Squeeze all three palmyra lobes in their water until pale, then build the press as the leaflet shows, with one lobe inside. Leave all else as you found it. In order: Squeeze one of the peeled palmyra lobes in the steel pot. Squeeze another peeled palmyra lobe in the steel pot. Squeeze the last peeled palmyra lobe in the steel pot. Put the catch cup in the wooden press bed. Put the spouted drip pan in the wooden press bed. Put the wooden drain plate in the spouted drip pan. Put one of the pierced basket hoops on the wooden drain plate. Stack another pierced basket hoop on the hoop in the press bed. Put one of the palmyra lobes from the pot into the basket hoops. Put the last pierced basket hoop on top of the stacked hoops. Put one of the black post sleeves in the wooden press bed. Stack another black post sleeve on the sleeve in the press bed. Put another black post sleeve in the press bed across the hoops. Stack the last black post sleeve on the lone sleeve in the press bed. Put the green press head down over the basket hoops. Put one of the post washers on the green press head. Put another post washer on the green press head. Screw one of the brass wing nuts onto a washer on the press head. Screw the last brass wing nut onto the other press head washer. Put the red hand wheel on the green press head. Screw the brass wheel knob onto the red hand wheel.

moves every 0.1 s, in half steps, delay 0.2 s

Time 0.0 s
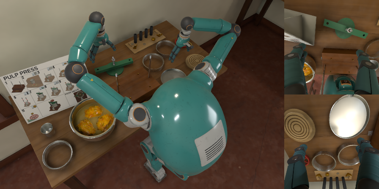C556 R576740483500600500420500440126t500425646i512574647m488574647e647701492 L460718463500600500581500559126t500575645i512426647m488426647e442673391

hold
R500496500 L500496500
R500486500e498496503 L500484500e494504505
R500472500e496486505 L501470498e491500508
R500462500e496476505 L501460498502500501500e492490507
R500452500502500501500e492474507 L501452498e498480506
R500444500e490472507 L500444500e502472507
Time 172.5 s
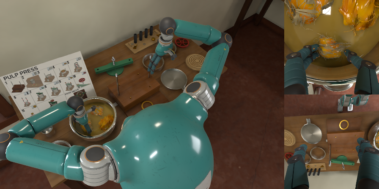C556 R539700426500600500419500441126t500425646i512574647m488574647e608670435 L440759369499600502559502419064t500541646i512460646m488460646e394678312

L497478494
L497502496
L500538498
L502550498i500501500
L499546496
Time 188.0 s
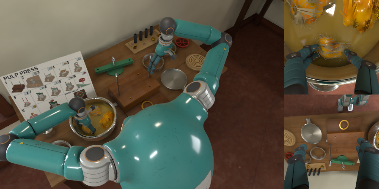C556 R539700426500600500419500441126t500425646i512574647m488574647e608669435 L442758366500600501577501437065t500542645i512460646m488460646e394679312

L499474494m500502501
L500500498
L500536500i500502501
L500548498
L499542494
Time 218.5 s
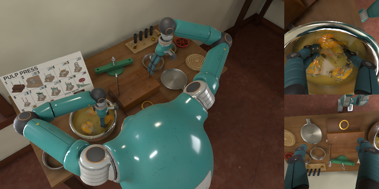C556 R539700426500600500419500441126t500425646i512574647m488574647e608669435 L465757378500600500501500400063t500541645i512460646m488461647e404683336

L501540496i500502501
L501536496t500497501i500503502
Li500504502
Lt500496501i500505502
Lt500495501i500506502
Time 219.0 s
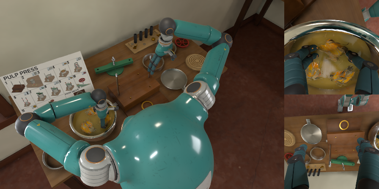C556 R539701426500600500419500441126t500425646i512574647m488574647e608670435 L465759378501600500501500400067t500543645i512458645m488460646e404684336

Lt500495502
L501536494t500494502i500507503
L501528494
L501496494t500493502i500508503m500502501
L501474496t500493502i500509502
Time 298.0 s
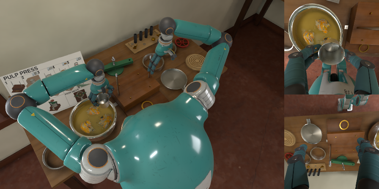C556 R540700427501600500419500441126t500425646i512574647m488574647e610669435 L467720387500600500581500558054t500536645i512466646m488464646e410657339

B487473502
B485470502
B483467502
B482465502
B482465502
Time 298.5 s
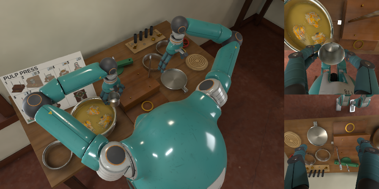C556 R556700429501600500420500440126t500425646i512574647m488574647e625669438 L483720389500600500581500559054t500536645i512466646m488464646e426657341

B483466502
B484468502
B486472502
B488476502
B491482501
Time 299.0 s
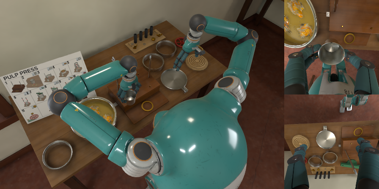C556 R575700433500600500420500440126t500425646i512574647m488574647e644669442 L502719392500600500581500559054t500536645i512466646m488464646e445657343

L498500500 B494488501
B497494500
hold
hold
hold
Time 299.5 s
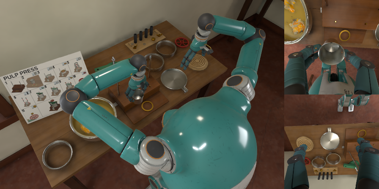C556 R581700434500600500420500439126t500425646i512574647m488574647e650669443 L509719393500600500580500559054t500536645i512466646m488464646e452657344

hold
hold
L517514506
L534532512
L555552517
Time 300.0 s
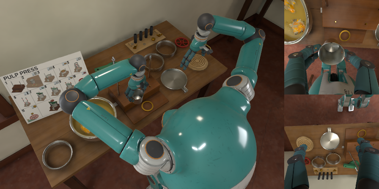C556 R581700434500600500420500439126t500425646i512574647m488574647e650669443 L510720394500600500580500560054t500536645i512466646m488464646e452657345

L567562521
L568562523
L559554520
L544542514500500500500
L532530510
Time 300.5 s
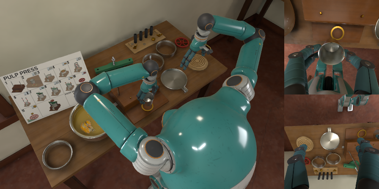C556 R581700434500600500420500439126t500425646i512574647m488574647e650669443 L526735399500600500580500559054t500536645i512466646m488464646e462666360

L517514506
hold
hold
hold
L500500500
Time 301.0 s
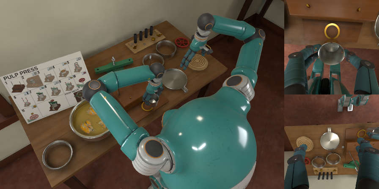C556 R581700434500600500420500439126t500425646i512574647m488574647e650669443 L530739400500600500580501559054t500536645i512466646m488464646e466669363

L498500502
L486502518498500500500
L474508534
L473534536498502498500
L478558529
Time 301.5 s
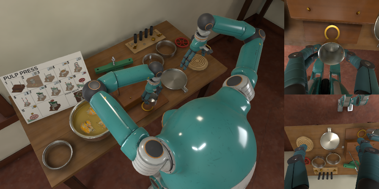C556 R581700434500600500420500439126t500425646i512574647m488574647e650669443 L527740404500600499580501559054t500536645i512466646m488464646e466669363

L488566516498500500500
L497560504
L498548500
L500534500
L500528500
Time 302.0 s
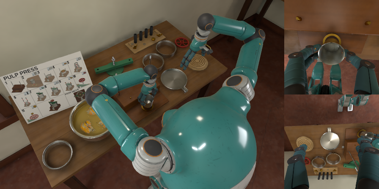C556 R581700434500600500420500439126t500425646i512574647m488574647e650669443 L524755408500600497581501559054t500536645i512466646m488464646e467679364

L500524500
L500512500
hold
hold
L500500500t500496500i500502500m500503500
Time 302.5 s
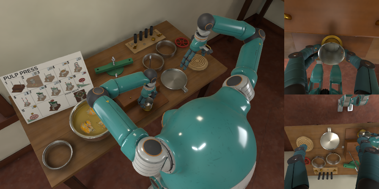C556 R581700434500600500420500439126t500425646i512574647m488574647e650669443 L524760408500600498581501559054t500536645i512466646m488464646e467682364

Lt500501500i500501500m500501500
Lt500501500i500498500m500498500
Lt500503500i500497500m500497500
Lt500503500i500495500m500496500
Lt500506500i500493500m500494500
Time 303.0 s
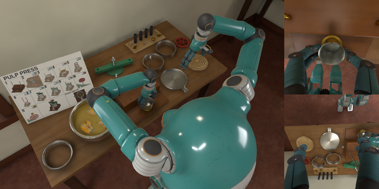C556 R581700434500600500420500439126t500425646i512574647m488574647e650669443 L524760408500600498581501559058t500538646i512464646m488463646e467682364

hold
Lm500497500
Li500498500
hold
hold
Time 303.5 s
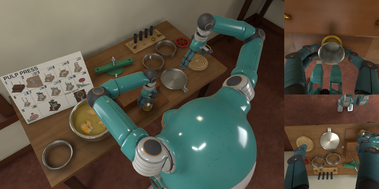C556 R581700434500600500420500439126t500425646i512574647m488574647e650669443 L524760408500600498581501559069t500544646i512458646m488457646e467682364

L500498500
L500484500e500482502
L500458500
L500432500
L500414500
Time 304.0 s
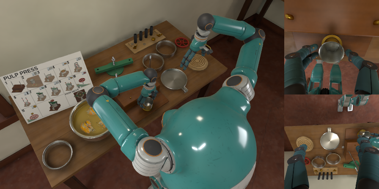C556 R581700434500600500420500439126t500425646i512574647m488574647e650669443 L524756408500600498581501559070t500544646i512458646m488457646e467678364

L502418500
L500434500
L500460500
L500482500
hold
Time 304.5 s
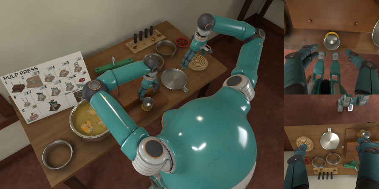C556 R581700434500600500420500439126t500425646i512574647m488574647e650669443 L524738408500600498581501559070t500544646i512458646m488457646e466668363

hold
E498500
E482500
E453500
E418500
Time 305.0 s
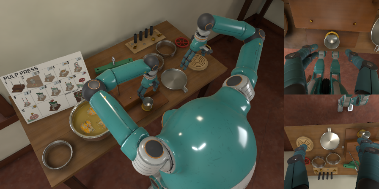C556 R581700434500600500420500439126t500425646i512574647m488574647e650669443 L524737408500600498581501559070t500544646i512458646m488457646e466668363

E390500
E375500
E377500
E397500
E430500
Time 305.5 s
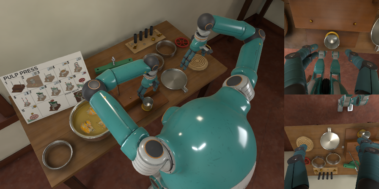C556 R581700434500600500420500439126t500425646i512574647m488574647e650669443 L524737408500600498581501559070t500544646i512458646m488457646e466668363

hold
hold
hold
hold
hold
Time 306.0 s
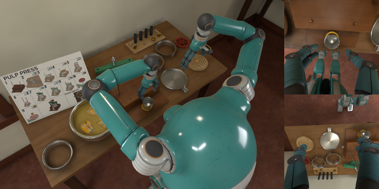C556 R581700434500600500420500439126t500425646i512574647m488574647e650669443 L524737408500600498581501559070t500544646i512458646m488457646e466668363

hold
R493516512500512500500t500501500i500499500m500499500e504496498 L480484490
R486536529500524500500t500503501i500498501m500498501e505492496 L458464479
R478558543500536500500t500513504i500490503m500490503e504494498 L435444470
R474576553500544500500t500504501i500498501m500498501e495510504 L421432462
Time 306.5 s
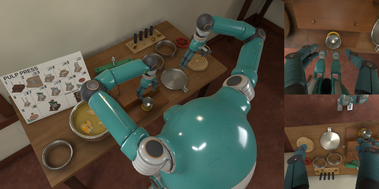C556 R580704437500600500416500446126t500426646i512573647m488573647e650669443 L520734406500600498581501559070t500544646i512458646m488457646e462665359

R473588557502550501500t500512503i500491502m500491502 L412424457500500500500
R475592554502554501500t500496497i500502498m500502498 L412420457
R480598547500556500500t500503501i500497501m500497501 L411424456500500500500
R481596543502554501500t500514502i500489502m500489502 L411422456
R483588537502544501500t500501500i500500499m500500499 L410422456500500500500
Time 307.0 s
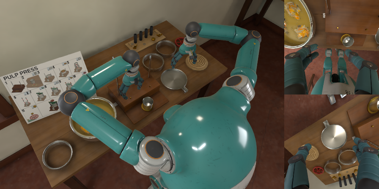C556 R573727450500600499400500490117t500433647i512567648m488567648e647677445 L497714395500600499581501559070t500544646i512458646m488457646e448655338

R486578529502536501500t500507500i500495500m500495500 L412422457
R489560522503526500500t500488496i500509497m500509497 L412424457500500500500e483472418
R493542517501518498500t500490497 L412424457e490472423
R496520509500510500500 L418428459
R499506502i500503499m500503499 L431438466
